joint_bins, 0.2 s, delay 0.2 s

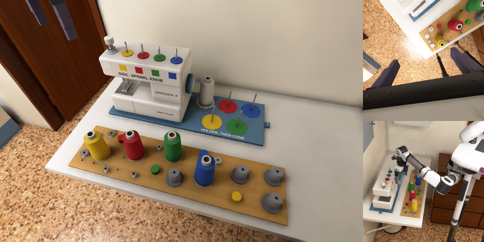R joints -101 110 69 110 -116 -102 -15, 555 272 378, 0 0 -100, 0 -100 0, 110. Torso joints 656. Base. Camera 362 -242 588, 51 40 -76, 61 -79 -1

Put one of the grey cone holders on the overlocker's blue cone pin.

128 128 128 128 128 128 128 255 128 133 114 132
